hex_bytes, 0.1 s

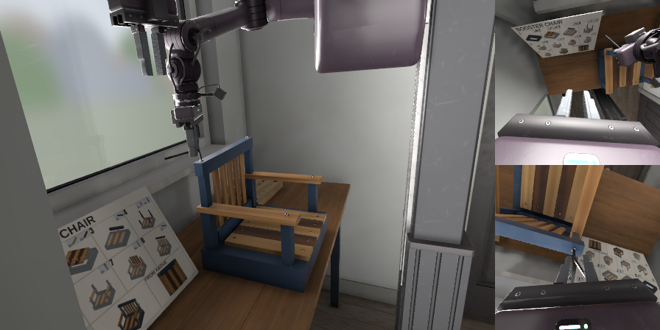R -156 176 762, 0 100 1, -5 1 -100, 20. L -173 -29 574, 0 100 0, 62 0 79, 20. Base. Camera 546, -2 29 96, 100 7 0

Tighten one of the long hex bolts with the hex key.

8147FE7FE7F47FD73FBBC800800800800800800D04800800800
